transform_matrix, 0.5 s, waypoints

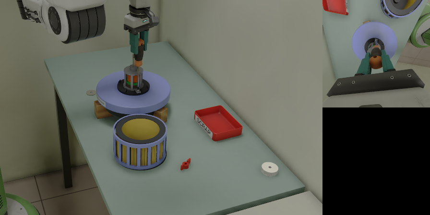R 352 448 282, -1 1 -100, -52 -85 0, 30. Base. Camera 760 -981 998, -18 82 -54, 97 24 3
matrix: 0.854 -0.520 -0.013 0.352 -0.520 -0.854 0.010 0.448 -0.017 -0.002 -1.000 0.282; gripper: 0.030
base: 0.000 0.000 0.000

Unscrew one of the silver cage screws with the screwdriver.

matrix: 0.981 0.196 -0.010 0.352 0.196 -0.981 -0.002 0.449 -0.010 0.000 -1.000 0.279; gripper: 0.021
